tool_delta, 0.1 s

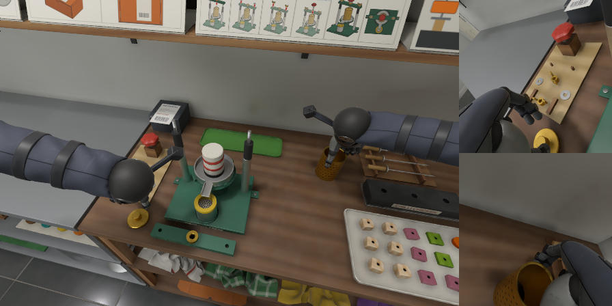R 316 490 447, 0 100 0, 67 0 74, 63, tips 15 8 125, 23 85 126, 6 85 125, -10 40 65, -21 39 59. L -229 492 298, 0 100 0, 74 0 -68, 35, tips 15 -24 124, 23 -74 125, 6 -75 125, -10 -40 65, -21 -39 59. Base. Camera 572, 0 73 69, 100 0 0

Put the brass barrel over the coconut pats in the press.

R500500500500500500483t501523497i499489499m500489498r500500498l501500497 L480493521501499499497t500496500i500502499m500503500r500500499l500500499 B500500500
